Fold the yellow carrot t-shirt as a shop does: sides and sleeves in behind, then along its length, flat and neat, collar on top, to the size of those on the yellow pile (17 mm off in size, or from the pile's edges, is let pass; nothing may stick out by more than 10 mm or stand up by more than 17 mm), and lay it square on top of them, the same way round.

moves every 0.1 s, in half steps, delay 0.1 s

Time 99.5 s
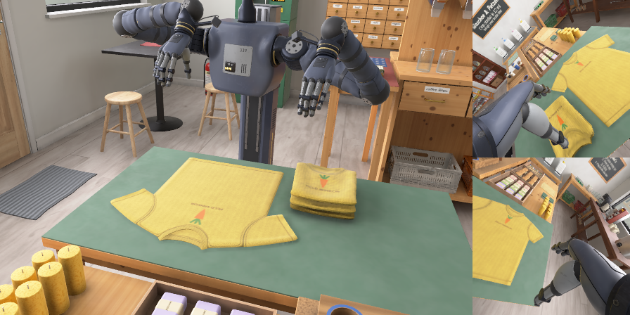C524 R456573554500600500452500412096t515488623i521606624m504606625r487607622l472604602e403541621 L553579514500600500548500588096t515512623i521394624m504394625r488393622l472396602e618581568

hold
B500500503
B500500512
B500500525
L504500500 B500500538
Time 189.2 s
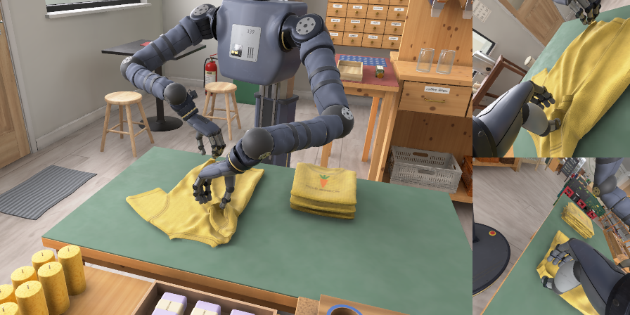C524 R483631550504600498595495470033t515523624i521571625m504571625r488572622l472573609e407581617 L490631471490599493582504444033t514477624i521429625m504429625r487428622l472427610e572588508

R517478494502500501500 L503482487499492502500
R521490493500500502500 L504492484500490502500
R524498490500500502500 L505498480500490502500t501501500i500499500l500499500
R532500488 L506500476500488500500
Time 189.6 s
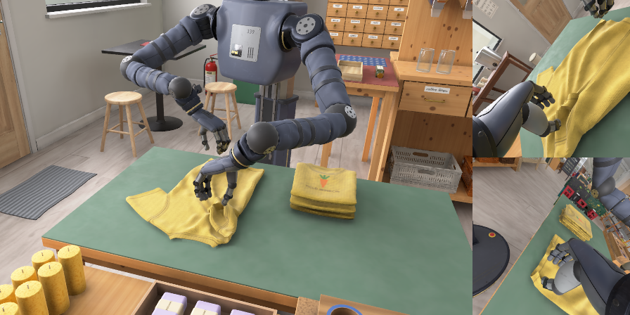C524 R486628548503600499595496470036t515521624i521572625m504573625r487573622l472575609e408579612 L490628469489599492586506448035t514478624i521428625m504428625r487427622l473426610e573587508

R542500485500500502500 L507500471498488500500
R549500481 L509500469498488500500
R557498479500500502500 L510500466500488500500m500499500r500499500
R562500478 L511500462500488502500
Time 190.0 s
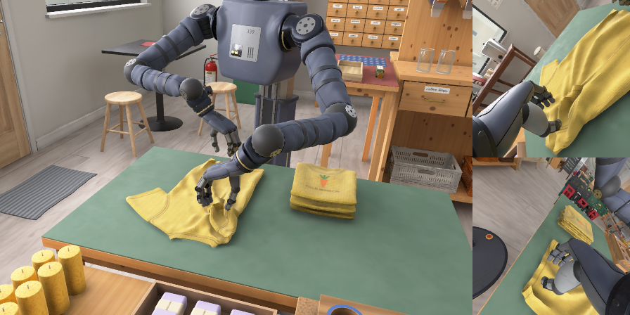C524 R496628544502600500595498470036t515521624i521572625m504573625r487573622l472575609e413580605 L492628462490599491590506457037t515479624i521427625m504428625r487427622l473425610e573586507

R568500476 L512500460499490502500
R574500475499500502500e552502445 L513500455498490500500
R579500471t500499500i500501500m500501500r500501500l500501500e557498442 L513500453498488500500t500501500l500499500
R585498468 L514498451498488500500
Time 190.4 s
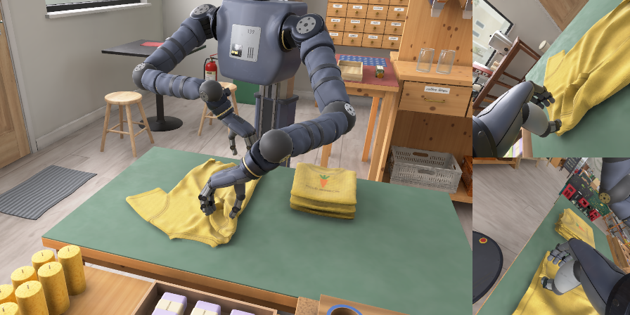C524 R509628540501600500595499470036t515521624i521572625m504573625r487573622l472575609e423582594 L494628454489599490593506464037t515479624i521427625m504427625r487426622l473425610e572585506

R574498475500500500500 L514500457500490500500
R540498488 L506498476
R510500498
hold
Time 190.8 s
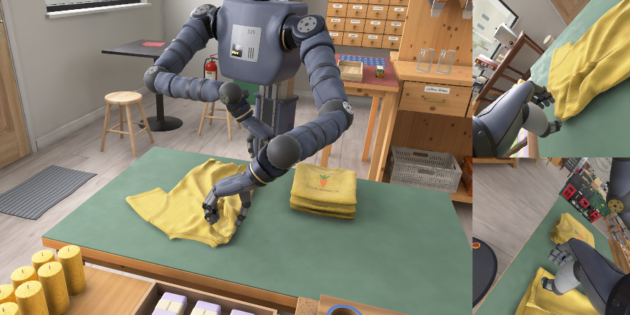C524 R524628534500600500595500470038t515521624i521573625m504574625r487574622l472576610e435582585 L497628445489599489595507470038t515479624i521427625m504427625r487426622l473424610e569582504

L499500502
hold
hold
hold
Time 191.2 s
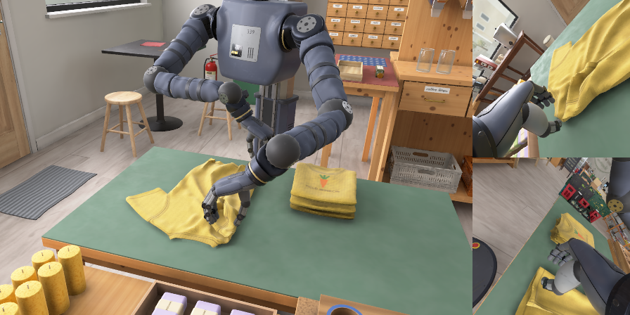C524 R523628535500600500595500470038t515521624i521573625m504574625r487574622l472576610e435582585 L497628445490599489595507470038t515479624i521427625m504427625r487426622l473424610e569582504

L500500500
hold
hold
R500504498 L500504500
R500508498500500502500t500501500i500499500r500499500l500499500 L500508500499500502500t500499500i500499500r500501500l500501500
